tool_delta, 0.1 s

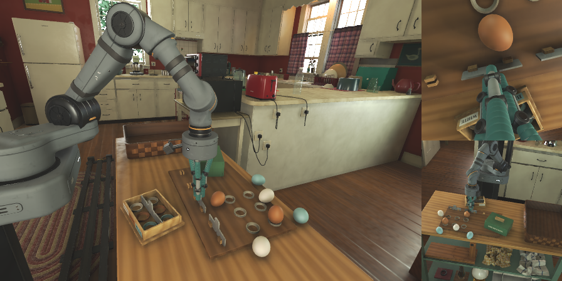R -23 384 549, 0 100 0, 80 0 -60, 7. Base. Camera 434, 1 35 94, 100 -4 0

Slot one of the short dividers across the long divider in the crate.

R499500475500500507493
